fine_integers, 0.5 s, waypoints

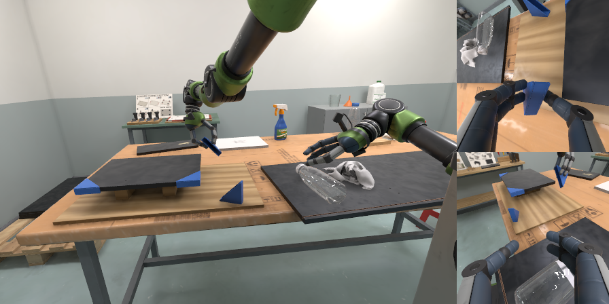R 363 128 143, 17 84 -52, 98 -20 1, 43, tips 0 -31 145, 12 29 146, -12 29 146. L 590 476 127, -34 -54 -77, -18 84 -51, 17, tips 0 17 145, 12 -17 147, -12 -18 146. Base. Camera -259 302 367, 94 11 -31, 10 -99 -3
36325,12787,14282,-17787,-14642,-10110,4332,0,-3094,14529,1151,2948,14650,-1152,2948,14650,58984,47554,12684,1060,-26415,7878,1737,0,1713,14458,1152,-1683,14654,-1151,-1785,14645,0,0,0

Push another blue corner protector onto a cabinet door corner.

36320,12773,14287,-17788,-14647,-10117,4417,0,-3154,14542,1151,3006,14619,-1152,3006,14619,62197,51397,15120,5170,-27335,17527,271,0,374,13998,1152,-365,14184,-1151,-422,14150,-8,-22,-2
